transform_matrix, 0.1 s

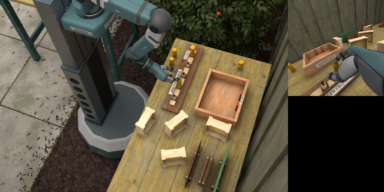R 453 6 105, 66 50 -56, 62 -78 3, 20, tips 16 22 124, 20 72 125, 6 44 74. Camera 801 -906 1662, -25 42 -87, 92 39 -8
matrix: 0.422 0.623 0.659 0.453 0.369 -0.782 0.502 0.006 0.828 0.031 -0.560 0.105; gripper: 0.020; thumb: 0.016 0.022 0.124; index: 0.020 0.072 0.125; middle: 0.006 0.044 0.074

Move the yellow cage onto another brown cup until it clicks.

matrix: 0.452 0.623 0.639 0.455 0.360 -0.782 0.508 0.009 0.816 0.001 -0.578 0.103; thumb: 0.016 0.023 0.124; index: 0.015 0.071 0.125
